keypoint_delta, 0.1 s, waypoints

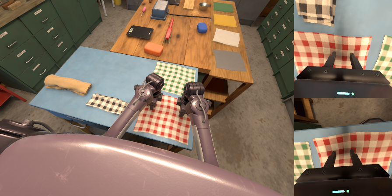R 197 625 290, 0 100 0, -27 0 -96, 46. L 34 624 334, 0 100 1, 26 -1 96, 46. Base. Camera 1518, 0 86 52, 100 0 0

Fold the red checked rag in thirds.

R500502500498500496501500505 L500502500498500495501500506 B500500500
